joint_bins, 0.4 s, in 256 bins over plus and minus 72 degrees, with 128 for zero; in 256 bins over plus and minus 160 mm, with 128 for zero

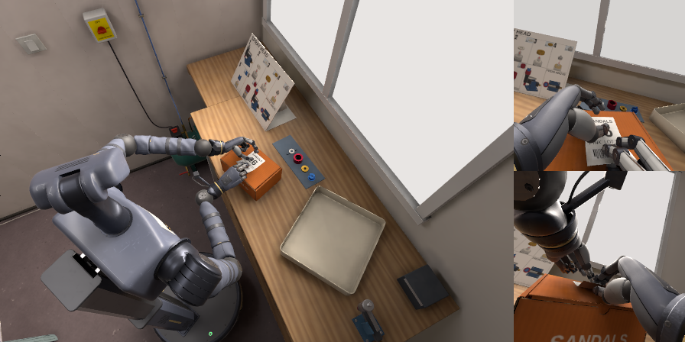R joints 15 1 -60 86 -81 -74 106, 544 18 122, 87 -4 -50, 45 -37 81, 0, tips 14 45 124, 23 54 125, 6 59 123, -10 43 56, -22 42 51. L joints 47 37 -71 94 9 -20 105, 610 17 139, 20 -77 -60, -97 -6 -24, 26, tips 15 -26 124, 23 -67 125, 6 -67 125, -10 -40 66, -21 -39 59. Torso joints 802. Base. Camera 61 -441 1223, 39 31 -86, 60 -80 -2

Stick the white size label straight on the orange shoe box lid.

128 128 128 128 128 128 128 0 128 128 128 128 128 128 128 128 128 128 128 128 128 128 128 123 126 131 124 124 131 127 68 128 128 128 128 128 128 128 128 128 128 128 128 128 128 128 128 128 128 128
